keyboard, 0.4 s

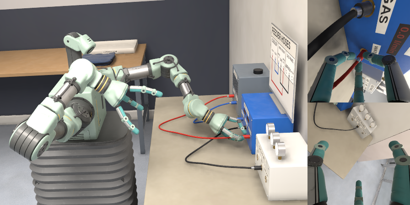R -65 530 1295, 78 62 4, 23 -23 -95, 142, tips 0 -82 147, 71 41 147, -71 41 147. L 331 818 1640, 82 47 -32, 57 -70 44, 20, tips 0 20 146, 15 -9 146, -14 -8 146. Base. Camera 880, -2 36 93, 100 6 0

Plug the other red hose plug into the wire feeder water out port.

L> a34 r32 w6 z9 index 0 0 -1 middle 1 0 0
